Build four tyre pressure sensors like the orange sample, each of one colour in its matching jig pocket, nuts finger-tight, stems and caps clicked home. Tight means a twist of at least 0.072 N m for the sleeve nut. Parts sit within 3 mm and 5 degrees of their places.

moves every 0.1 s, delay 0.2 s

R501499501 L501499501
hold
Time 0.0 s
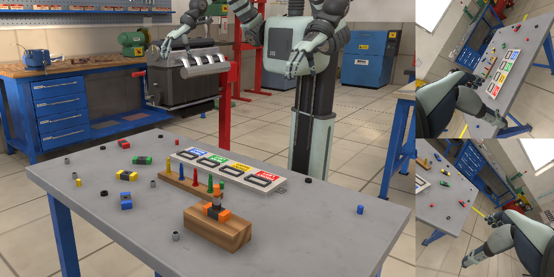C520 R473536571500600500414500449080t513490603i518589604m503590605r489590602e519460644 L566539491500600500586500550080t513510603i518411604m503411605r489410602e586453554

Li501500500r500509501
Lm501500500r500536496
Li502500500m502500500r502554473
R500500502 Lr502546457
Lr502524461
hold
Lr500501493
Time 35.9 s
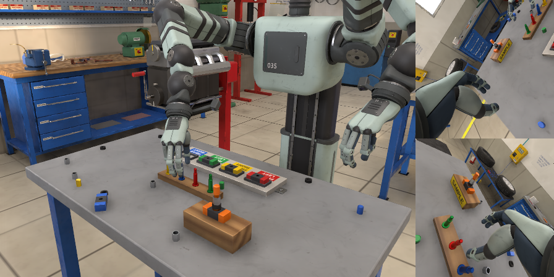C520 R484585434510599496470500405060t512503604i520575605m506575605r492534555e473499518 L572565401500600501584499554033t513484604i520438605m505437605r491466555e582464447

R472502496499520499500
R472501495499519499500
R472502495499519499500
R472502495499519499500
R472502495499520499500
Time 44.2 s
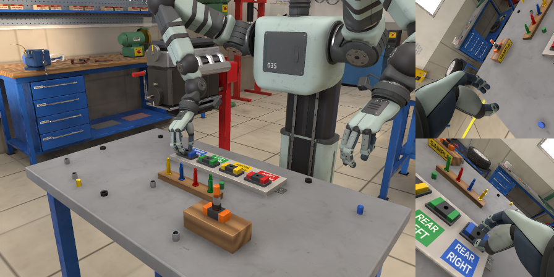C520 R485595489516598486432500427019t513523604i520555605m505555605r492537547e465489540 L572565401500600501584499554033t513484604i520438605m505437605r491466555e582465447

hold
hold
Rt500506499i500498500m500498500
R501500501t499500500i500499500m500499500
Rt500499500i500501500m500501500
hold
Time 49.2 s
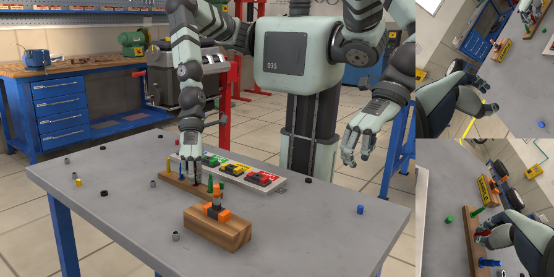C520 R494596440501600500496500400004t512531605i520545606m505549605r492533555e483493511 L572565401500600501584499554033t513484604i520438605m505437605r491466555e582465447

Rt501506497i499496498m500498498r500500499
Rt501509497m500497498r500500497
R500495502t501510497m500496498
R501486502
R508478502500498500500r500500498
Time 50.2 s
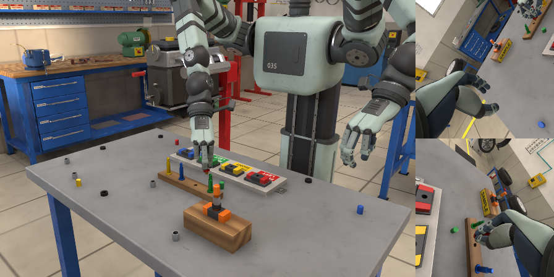C520 R503586442500600500509500400000t512532605i519540605m506549605r492534551e485486513 L572565401500600501584499554033t513484604i520438605m505437605r491466555e582465447

R552495507500479500500t502507498i500502501m499495498r500501499
R549497508500479500500t502506498
R538504507500484500500
R522512504t501506498
R509513502500498499500i500499500r500501501
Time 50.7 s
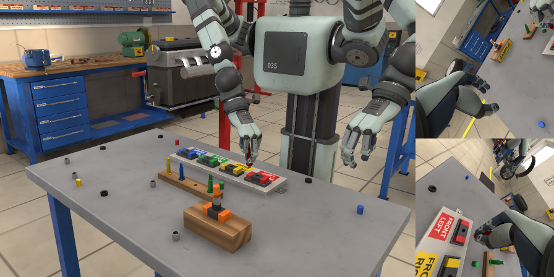C520 R529584445500600500543500410000t513533604i520542605m505549605r492534549e493483509 L573565401500600501584499554033t513484604i520438605m505437605r491466555e582465447

hold
hold
R500500502
Rt499505499
R500501502499500501500
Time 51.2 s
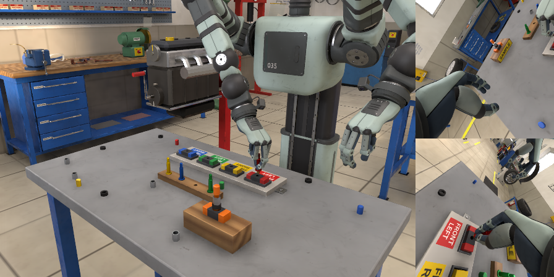C520 R533588445501600500546500411000t513533604i520542606m505549605r492535550e494486506 L572565401500600501584499554033t513484604i520438605m505437605r491466555e582465447

R500502503496500503500
R500503504495500504500
R500503504
R500503502
R500504502
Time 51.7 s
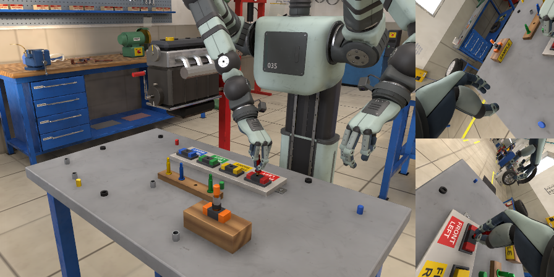C520 R533589446497600496546498411000t513533605i520542606m505549605r492535550e495486505 L572565401500600501584499554033t513484604i520438605m505437605r491466555e582465447

R500505501
R500506501
R500508501t499506498
R500510502t499507498
R499511502t499508497i500499499r500500499
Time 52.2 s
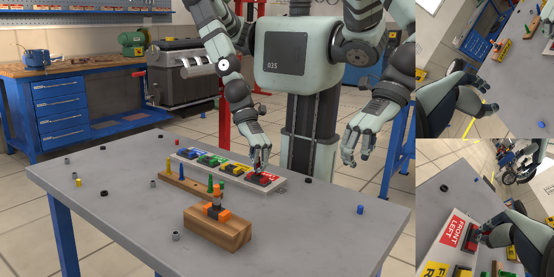C520 R533591446497600495546497411000t513533605i520542605m505548605r492535550e495487504 L572565401500600501584499554033t513484604i520438605m505437605r491466555e582465447

R498512502
R498512502r500500498
Rt500507498i498496499m500497500
R499506503
R499501503
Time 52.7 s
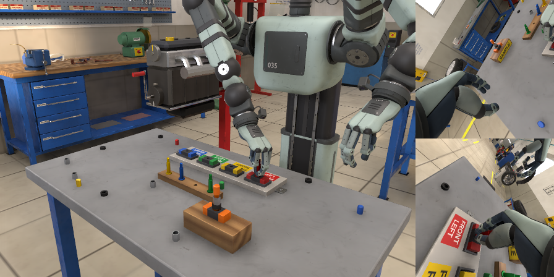C520 R533593446497600495546497411000t513532605i520542605m505548604r492535548e495489503 L572565401500600501584499554033t513484604i520438605m505437605r491466555e582465447

R499498502
R499496502m501496499
R499495502
Rt500506498i500498499
Rt500505498m500497498r500500501
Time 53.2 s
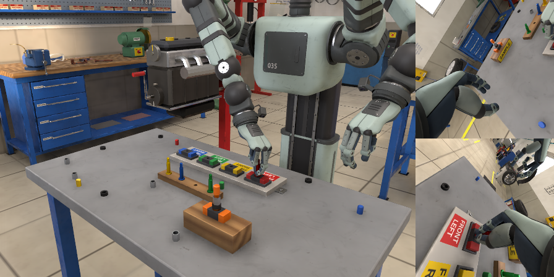C520 R533592446497600496546498411000t513533605i519541605m505548605r492535548e495488504 L572565401500600501584499554033t513484604i520438605m505437605r491466555e582465447

Ri500499499
Rt499506498r500500502
Ri500502501m500497499
R500500502t500503499i500501500m500498499r500500501
R500502502t501500500i501500500m500499500r500500499
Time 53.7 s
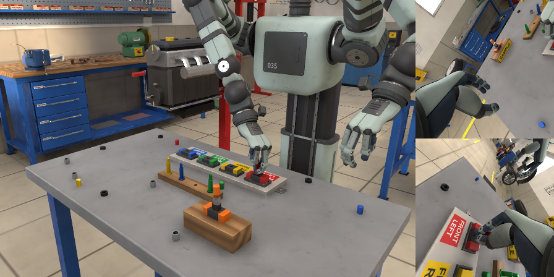C520 R533592446497600496546498411000t513532605i520539604m505548605r492535549e495488504 L572565401500600501584499554033t513484604i520438605m505437605r491466555e582464447

R500503502t500499500i500499500m500500499
R500502501t500499500i499500500m500501500
Rt499498500i499501500
Rm500502500
Rt500495500i501507501m500505500
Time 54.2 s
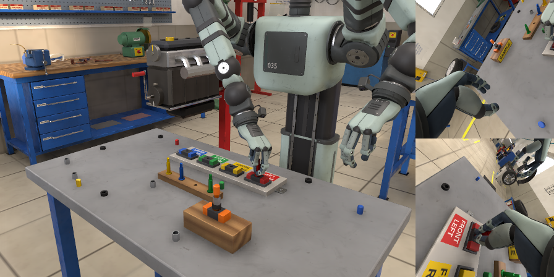C520 R533593446497600496546498411002t513530605i519540605m505550605r492535549e495488504 L572565401500600501584499554033t513484604i520438605m505437605r491466555e582464447

Rt500493500i500513500m500510500r500499503
R499496502t500490499i500524498m500512500r500499504
R499489501i500527496r500499505
R497481500i500516499m500503501r500499504
R492473498500501500500t500498500i501502501
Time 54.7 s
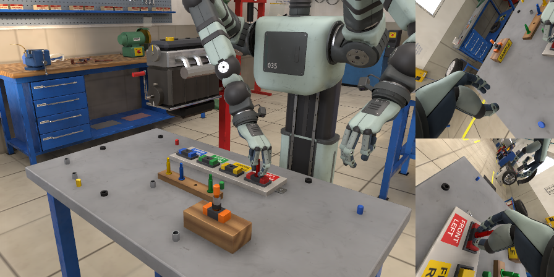C520 R533591446497600496546498411026t513521604i519559604m505561605r492534552e495487504 L572565401500600501584499554033t513484604i520438605m505437605r491466555e582465447

R486473495500506499500i501494502m500497500
R479479492501512499500r500500501
R472486488501517498500
R467491486501518498500
R464495485501518498500e491506502
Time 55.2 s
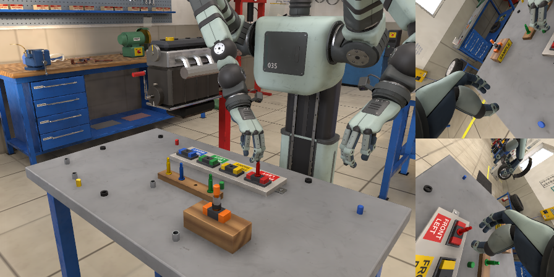C520 R526581443497600497536498407028t513519604i520560605m505560605r492534555e495480509 L572565401500600501584499554033t513484604i520438605m505437605r491466555e582465447

R462496485501518499500e492507501
R465498486501518499500
R468502487501517499500
R476507490501513499500
R486512495500507499500
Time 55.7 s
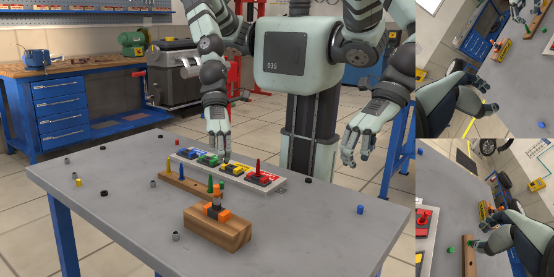C520 R508579434500600500504500400028t513519604i520560605m505560605r492534555e491482510 L572565401500600501584499554033t513484604i520438605m505437605r491466555e582465447

R495512499
R499507501
hold
hold
hold
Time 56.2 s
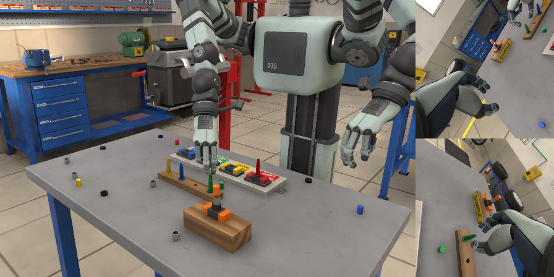C520 R502584432501600500495500400028t513519604i520560605m505560605r492534555e490487508 L572565401500600501584499554033t513484604i520438605m505437605r491466555e582465447

hold
R500506501m500499500
R500514500500499500500t500504500i500496500m500496500
R500523500
R499526501t500504500m500496500
R500522502t500504500i500496500m500495500
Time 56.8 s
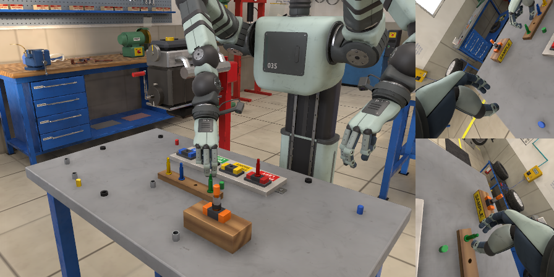C520 R503588432501600501496501400025t513520604i520558605m505558605r492534555e490490506 L572565401500600501584499554033t513484604i520438605m505437605r491466555e582465447

R500512501t500504500i500496500
R500505501m500495500
Rt499503500i500496500m500495500
Rt499504500i500496500m500495500
Ri500496500m500495500
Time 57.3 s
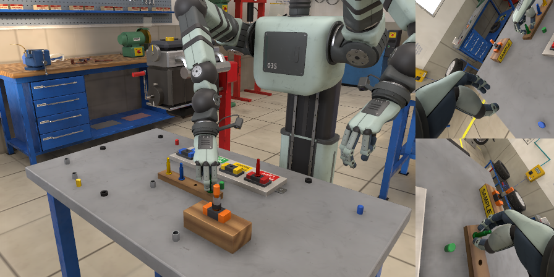C520 R502596432501600501496501400014t513525604i520553605m505552605r492534555e490495504 L572565401500600501584499554033t513484604i520438605m505437605r491466555e582465447

Rt500504500i500496500m500495500
R500498502t500504500i500496500m500495500
R500492502t500504500i500496500m500497500
R501485504t500499500i499495500m500500499
R501480510500504500500t501504499i499499500m500498499
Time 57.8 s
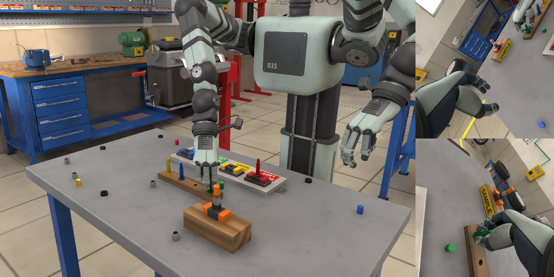C520 R502596432501600500496501400004t512529605i521548605m505545606r492534555e490495504 L572565401500600501584499554033t513484604i520438605m505437605r491466555e582465447

R500478518500508501500t501509497i499498499m500495498r500500498
R500482527500512501500t501508498i499500499m500497499
R499489534500516500500i499498499m500496499r500500497
R499494537500518500500i499496499e497487511
R499495538500518500500r500500498e499488509
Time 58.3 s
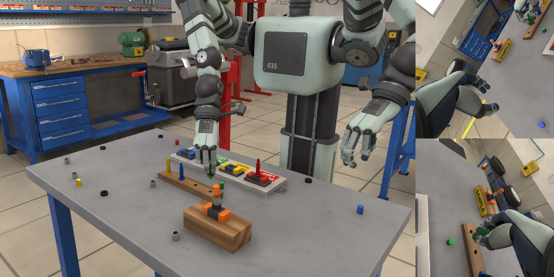C520 R502587438500600500486500401002t513530605i520547606m506544606r492534554e490486509 L572565401500600501584499554033t513484604i520438605m505437605r491466555e582465447

R499496539500518500500r500501498
R499496539500518500500
R499495539500518501500t500507498m499497498r500501498
R500496538500518501500
R500500536500518500500
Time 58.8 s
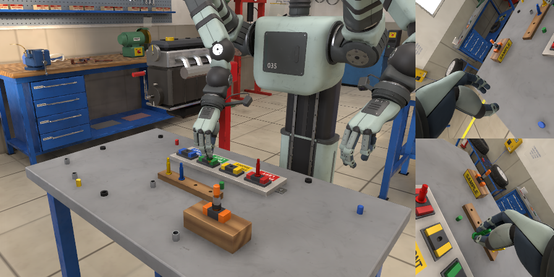C520 R502584459501600500453500412002t513530605i520547606m506544606r492535551e492477513 L572565401500600501584499554033t513484604i520438605m505437605r491466555e582465447

R499504531500516500500t500508497i499496498m500497498r500501499
R499510520500509500500t500506498i499497498m500498499
R500513510
R500510504500501500500t499505499
Rr500499501
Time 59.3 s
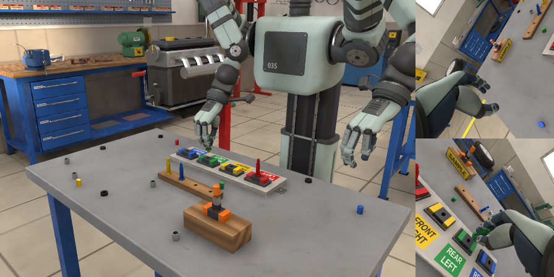C520 R502585473500600500433500425002t513531604i520547605m506544605r492536549e497476510 L573565401500600501584499554033t513484604i520438605m505437605r491466555e582465447

hold
hold
hold
R500501501501500499500
R499502501502500498500
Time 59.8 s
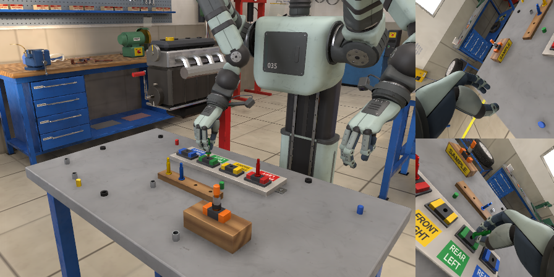C520 R502588474500600500433500426002t512530605i520547605m505544605r492535550e498478509 L572565401500600501584499554033t513484604i520438605m505437605r491466555e582465447

R499503502
R500503502
R501503502
R500503501
R500505501
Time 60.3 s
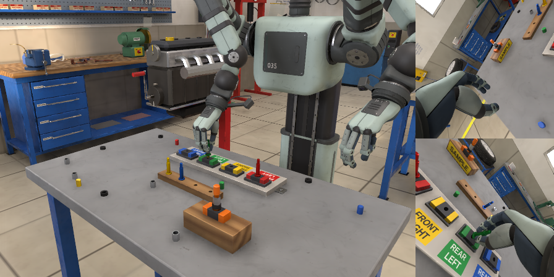C520 R501589474502600502433503426002t512530605i520547605m505544605r492535550e496479509 L572565401500600501584499554033t513484604i520438605m505437605r491466555e582465447

R500508501
R500510502t500507497
R500510502t501508498r500500499
R501510502t502508497i500496499r500501499
R502511502t502508498m500500501
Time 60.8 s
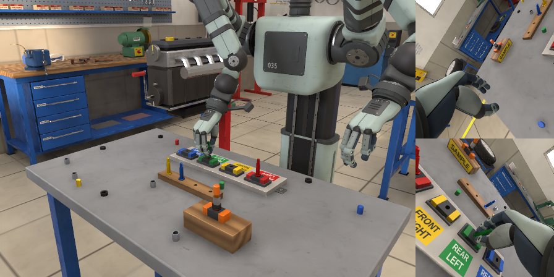C520 R501592474501600502433502426001t511531604i520547605m505542604r492535550e496482507 L573565401500600501584499554033t513484604i520438605m505437605r491466555e582465447

R502511501r500501499
R501507501i499497499m500498500
R501502502
R501498502
R501496502
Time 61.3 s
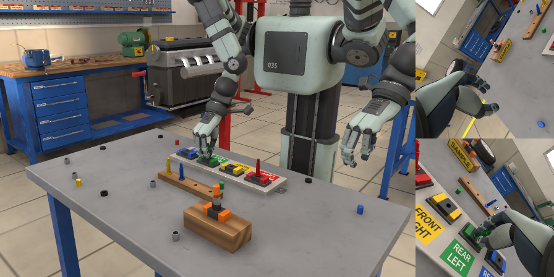C520 R501593474501600501433502426001t511530605i520545605m505541603r492536549e496483506 L573565401500600501584499554033t513484604i520438605m505437605r491466555e582465447

R501494501
Rt501505499
R501497502r500499501
hold
hold
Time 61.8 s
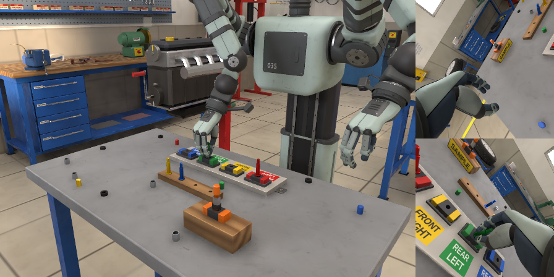C520 R501592474502600502433503426001t512531605i520547605m505542604r492536548e497481507 L572565401500600501584499554033t513484604i520438605m505437605r491466555e582465447

R500502501t501504499i499497499m500499499
R500504501t500501500i500499500m500499500
R500504501t500499500i500501500m500501500
hold
Rt500499500i500501500m500502500
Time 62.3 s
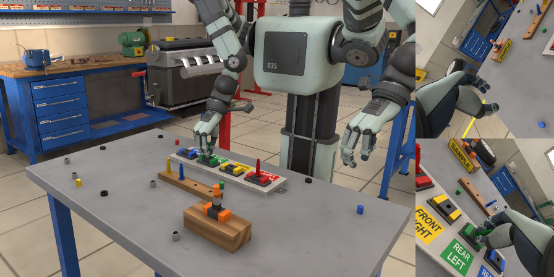C520 R501593474502600502433503426002t512530605i520547605m505542604r492535549e497482507 L572565401500600501584499554033t513484604i520438605m505437605r491466555e582465447

Rt500499500i500502500m500502500
Rt500497500i500503500m500504500
R501499501t501494500i500507500m500511501r500500501
R500493501t501492500i500509500m500518501r500499504
R500485502t501492499i500509500m500519500
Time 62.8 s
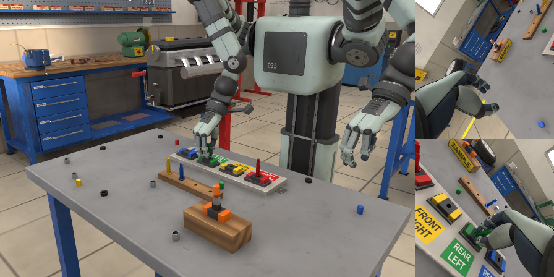C520 R501593474502600502433503426005t511528605i520549605m505543604r492535549e497482507 L572565401500600501584499554033t513484604i520438605m505437605r491466555e582465447

R498475501m500509500r500499504
R495469499i500502500m500502501r500500503
R489468495499498500500t500499500m500498501e486480528
R483472491500494500500
R474478485500489500500m500499500
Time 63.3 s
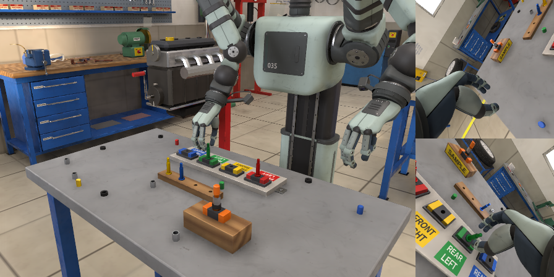C520 R500582473502600502433502426028t512519604i520559605m505561605r492534555e495472516 L573565401500600501584499554033t513484604i520438605m505437605r491466555e582465447

R466485480499485500500
R461491477499483500500
R460498477499483500500
R466510480499486500500
R475521485499490500500
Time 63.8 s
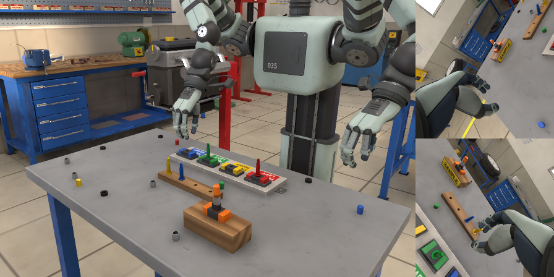C520 R484574463501600501451502413028t512519604i520559605m505560605r492534555e479474530 L572565401500600501584499554033t513484604i520438605m505437605r491466555e582465447

R487523492
R495518497
R500509500
hold
R501500502
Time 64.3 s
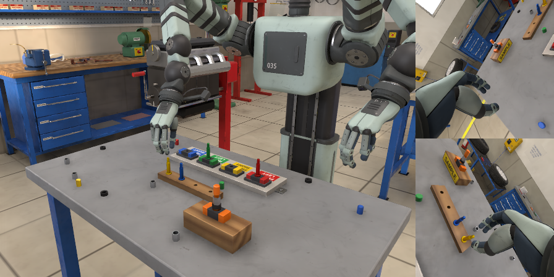C520 R475583457502600501462501408028t512519604i520559605m505560605r492534555e474482528 L572565401500600501584499554033t513484604i520438605m505437605r491466555e582465447

hold
R500501501t500502500i500498500m500498500
R500507501t500505500i500495500m500495500
R501515501500499501500m500495500
R501523501t500505500i500495500m500495500
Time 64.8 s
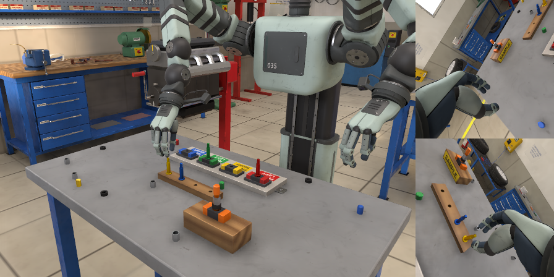C520 R475584457501600500462501408026t512520604i520558605m505559605r492534555e474484528 L572565401500600501584499554033t513484604i520438605m505437605r491466555e582465447

R500527500t500504500i499495500m500495500
R500522501t500504500i500495500m500495500
R500514501t500504500i500495500m500495500
Rt500504500i500495500m500495500
Rt500504500i500494500m500495500
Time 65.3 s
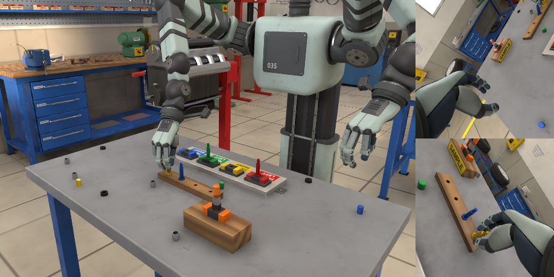C520 R475595457500600501463501407012t513526604i520550605m505551605r492534555e473491523 L572565401500600501584499554033t513484604i520438605m505437605r491466555e582465447

Rt500505500i500494500m500495500
R500500501t500505500i500494500m500494500
R500500501t500504499i499498499m500498499
R500499502t501507497i498497498m500497497r500500498
R501493502i498498498
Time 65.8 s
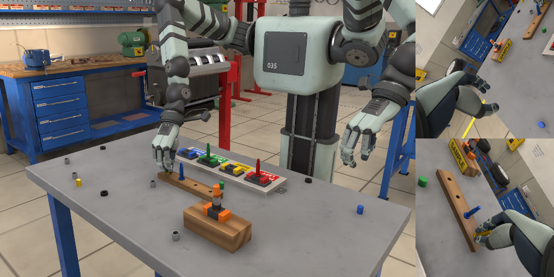C520 R475596457500600500463500407003t513530605i521545606m505546606r492534555e473491523 L572565401500600501584499554033t513484604i520438605m505437605r491466555e582464447

R502486502500501500500i500500499r500500497
R508478502500503500500t501505498i500501499m500498499
R517475502500505500500i500501499r500500498
R530480502500510500500i500501499r500500498
R541487503500515500500i500501499e527489476
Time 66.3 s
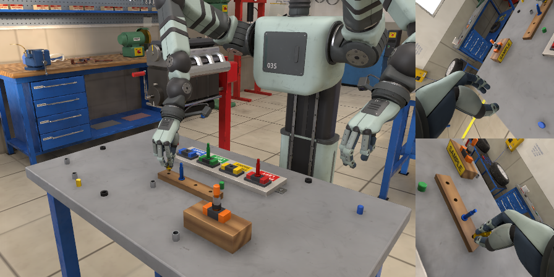C520 R477590457501600500460501408002t512529604i520543606m505546605r492534552e475485524 L572565401500600501584499554033t513484604i520438605m505437605r491466555e582464447

R548493503500517500500e535493468
R549495503500518501500e542495464
R549495503500518501500i500501499r500501499
R549496504500518500500t502506498i500501499
R545500504500517500500i500501499
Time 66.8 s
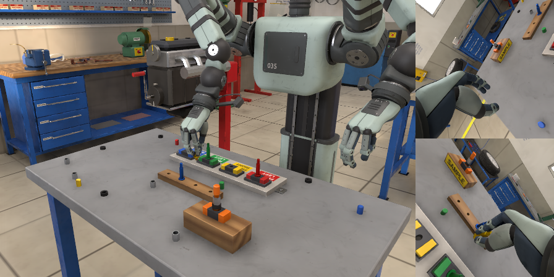C520 R496585458501600500440501420003t512529604i519543606m506546605r492534551e489481513 L572565401500600501584499554033t513484604i520438605m505437605r491466555e582465447

R538504504500515500500i500501499e535514476
R524510503500509500500e515520483
R510513501e503519489
R502509501
hold
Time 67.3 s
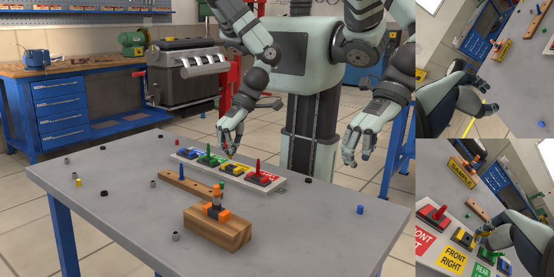C520 R518587459500600501421501438002t512529604i519543606m505546605r492535550e509487499 L573565401500600501584499554033t513484604i520438605m505437605r491466555e582465448

R500500502
hold
hold
R499501500500500497500
R498503499501500495500
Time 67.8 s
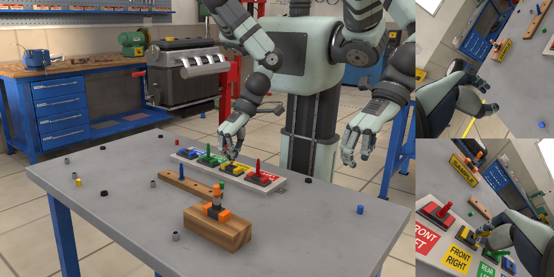C520 R518588459500600501421501438002t512529604i519543606m505546605r492535550e509488498 L572565401500600501584499554033t513484604i520438605m505437605r491466555e582465447

R498503500501500496500
R499503501
R500503501
R501504501
R500505502
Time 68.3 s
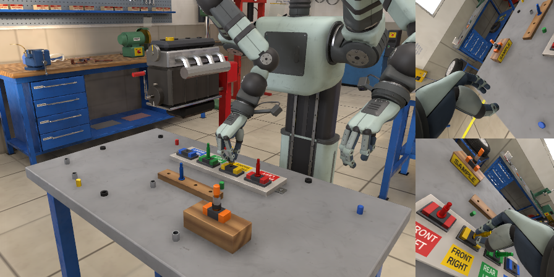C520 R517590459505600502421505438002t512529604i519543606m506546605r492535550e505488499 L572565401500600501584499554033t513484604i520438605m505437605r491466555e582465447

R500508502
R500509502i500501499
R501511502t502507499i500501499
R501511502i500501499r500500499e497512496
R502511502i500501499e495514496
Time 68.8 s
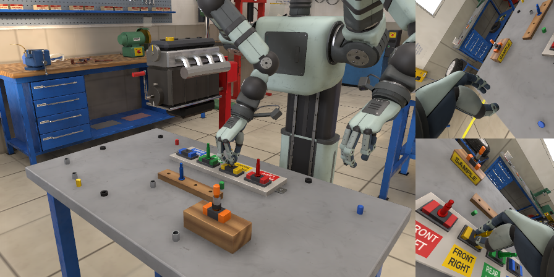C520 R517592459505600501421505438002t513529604i519543606m505545604r492535550e506490498 L573565401500600501584499554033t513484604i520438605m505437605r491466555e582465447

Rt501508498i500501499
Ri500500499m500499501
R501503503e496505500
R502499503e494504501
R501496502e494501502
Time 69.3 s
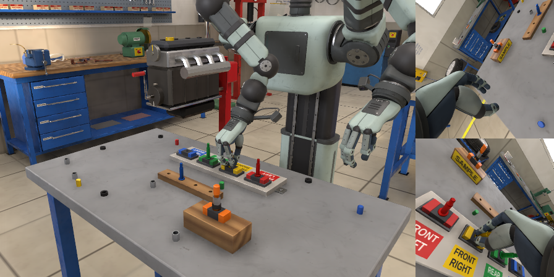C520 R517593459504600501421504438002t513528605i519541605m505544603r492535549e504493497 L573565401500600501584499554033t513484604i520438605m505437605r491466555e582465447

R501495502
R501495502
hold
Rt500508498i500499499m500498499r500501499
hold
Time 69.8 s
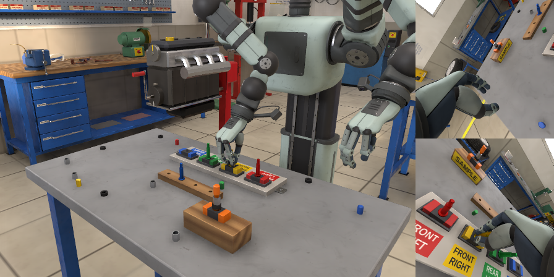C520 R517592459505600502421505438002t513529605i519542605m505545605r492535549e503493498 L572565401500600501584499554033t513484604i520438605m505437605r491466555e582465447

Rt500506498i500502500
R500502501t500502499i499500500m500499500r500499500
R500504502t500499500i500501500m500501500r500499501
hold
Ri500502501m500502501
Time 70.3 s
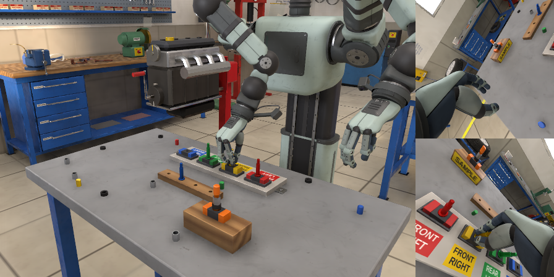C520 R517592459505600502421505438002t513528605i519542606m505545604r492536548e503493498 L572565401500600501584499554033t513484604i520438605m505437605r491466555e582464447

Rt500499500m500502501
Rt500497500i500505501m500505501
Rt500494500i500510500m500509501r500500502
R500499501t500492500i500514498m500514501r500499504
R500492501t500492499i500521496m500517500r500499505
